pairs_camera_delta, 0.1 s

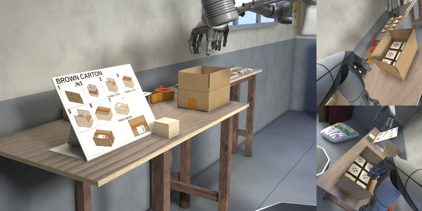R 340 -319 2124, 2 94 35, -55 30 -78, 78, tips 11 4 134, 25 98 136, 6 98 135, -11 98 131. L 197 -238 1743, 1 97 23, 45 20 -87, 75, tips 11 -5 133, 25 -96 136, 6 -97 135, -11 -97 131. Base. Camera 485, 0 -97 -24

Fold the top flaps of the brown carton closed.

R: position x=-1 y=+0 z=+0 rotation rx=+0.0 ry=+0.0 rz=+0.1 grip=-1 thumb thumb_x=+0 thumb_y=+0 thumb_z=+0 index index_x=+0 index_y=+0 index_z=+0 middle middle_x=+0 middle_y=+0 middle_z=+0 ring ring_x=+0 ring_y=-1 ring_z=+0 | L: position x=-1 y=+0 z=+0 grip=+1 thumb thumb_x=+0 thumb_y=+0 thumb_z=+0 index index_x=+0 index_y=+0 index_z=+0 middle middle_x=+0 middle_y=+0 middle_z=+0 ring ring_x=+0 ring_y=+0 ring_z=+0 | base forward=-7 left=-25 turn_left=+5.2
